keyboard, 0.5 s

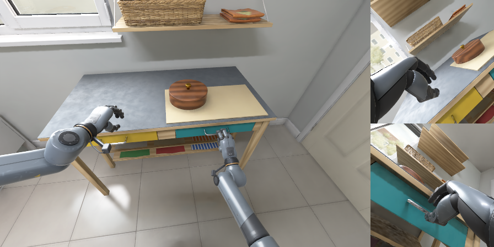R 176 600 507, -11 34 93, -4 -94 34, 27, tips 17 26 124, 25 68 125, 6 69 125, -13 40 67. L -265 414 427, 9 81 58, -12 58 -80, 23, tips 17 -27 123, 25 -67 125, 6 -67 124, -13 -40 67. Base. Head 0 45. Camera 1319, 0 71 71, 100 0 0

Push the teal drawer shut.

R> d4 r2 s9 z12 thumb 0 -9 0 index 0 8 0 middle 0 8 0 L> a2 f1 s2 z13 thumb 0 9 0 index 1 -7 0 middle 0 -9 0
